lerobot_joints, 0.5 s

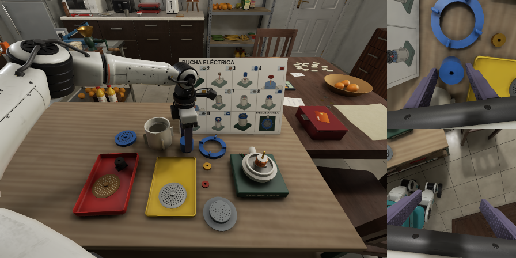R joints 7 137 24 105 -35 101 -152, 301 -322 403, 0 0 -100, 0 -100 0, 128. L joints 97 38 -113 75 -80 74 -15, 554 276 37, 0 0 -100, -75 -66 0, 63. Torso joints 371. Base. Head 27 41. Camera 145 38 508, 67 34 -66, 45 -89 0
{"right_j1.pos": 7.5, "right_j2.pos": 136.9, "right_j3.pos": 23.7, "right_j4.pos": 104.7, "right_j5.pos": -35.4, "right_j6.pos": 101.2, "right_j7.pos": -152.2, "right_grip.pos": 100, "left_j1.pos": 96.7, "left_j2.pos": 38.4, "left_j3.pos": -112.8, "left_j4.pos": 74.6, "left_j5.pos": -79.7, "left_j6.pos": 73.7, "left_j7.pos": -14.9, "left_grip.pos": 49, "t1.pos": 371.1, "forward.pos": 0.0, "left.pos": 0.0, "turn_left.pos": 0.0, "pan.pos": 26.9, "tilt.pos": 40.9}

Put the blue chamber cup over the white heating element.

{"right_j1.pos": 7.5, "right_j2.pos": 136.9, "right_j3.pos": 23.7, "right_j4.pos": 104.7, "right_j5.pos": -35.4, "right_j6.pos": 101.2, "right_j7.pos": -152.2, "right_grip.pos": 100, "left_j1.pos": 96.7, "left_j2.pos": 38.4, "left_j3.pos": -112.8, "left_j4.pos": 74.7, "left_j5.pos": -79.7, "left_j6.pos": 73.7, "left_j7.pos": -14.9, "left_grip.pos": 8, "t1.pos": 371.1, "forward.pos": -0.1, "left.pos": 0.0, "turn_left.pos": 0.0, "pan.pos": 26.9, "tilt.pos": 40.9}
